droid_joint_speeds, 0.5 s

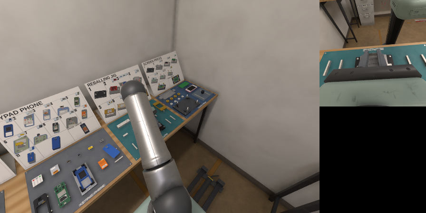R joints 19 58 -10 81 -17 97 -23, 395 -264 57, -87 0 -49, 0 100 0, 23. Torso joints 512. Base. Camera -7 92 707, 54 -51 -67, -69 -72 0

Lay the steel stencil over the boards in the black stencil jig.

[-0.01, 0.03, 0.00, -0.01, -0.01, -0.02, 0.01, 1.00, 0.000, 0.000, 0.000, 0.000]
